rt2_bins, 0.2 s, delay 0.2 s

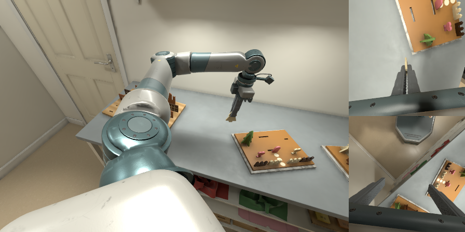R 601 -25 300, 0 0 -100, 0 100 0, 128. L 541 463 131, -1 0 -100, -42 -91 0, 5. Base. Head 69 43. Camera 86 80 604, 26 68 -68, 93 -36 0

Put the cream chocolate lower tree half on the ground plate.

0 128 128 128 128 128 128 0 159 105 126 128 128 135 255 128 128 128 128 128
